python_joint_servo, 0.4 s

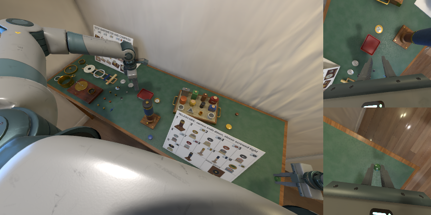R joints 48 86 -100 109 -116 42 -65, 314 -568 60, 1 0 -100, -99 -15 -1, 24. L joints 83 56 -110 104 80 -66 -9, 556 357 178, 0 0 -100, -87 -50 0, 35. Torso joints 885. Base. Camera 117 21 813, 47 17 -87, 34 -94 0
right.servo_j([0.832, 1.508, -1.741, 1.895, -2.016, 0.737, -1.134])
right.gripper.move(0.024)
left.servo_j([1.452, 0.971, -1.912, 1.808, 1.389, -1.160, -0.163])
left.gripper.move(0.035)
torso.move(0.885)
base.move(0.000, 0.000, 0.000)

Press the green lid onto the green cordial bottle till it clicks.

right.servo_j([0.949, 1.514, -1.601, 2.093, -1.964, 1.028, -1.035])
right.gripper.move(0.000)
left.servo_j([1.451, 0.970, -1.912, 1.805, 1.390, -1.160, -0.164])
